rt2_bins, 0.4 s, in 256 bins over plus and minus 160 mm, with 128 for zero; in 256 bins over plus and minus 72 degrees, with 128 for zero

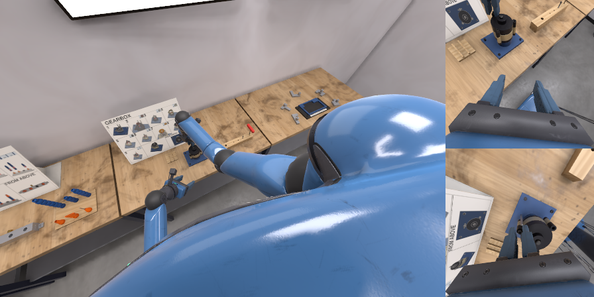R 617 -90 109, 0 0 -100, -83 -56 0, 14. L 394 20 136, 39 -52 -76, -80 -60 0, 60. Base. Camera 90 -31 881, 45 -24 -86, -47 -88 0

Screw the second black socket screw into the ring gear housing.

0 128 128 129 128 128 215 255 128 128 128 128 128 128 93 128 128 128
